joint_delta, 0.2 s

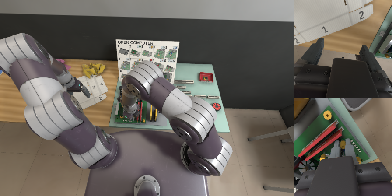R joints -53 41 28 95 1 16 169, 286 108 45, -1 0 -100, -89 46 0, 15. L joints 37 23 31 93 0 32 -37, 369 426 152, 1 0 -100, 0 -100 0, 94. Torso joints 807. Base. Camera 7 6 809, 48 2 -88, 5 -100 0

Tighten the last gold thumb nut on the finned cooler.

R500502500499500501500485 B500500500
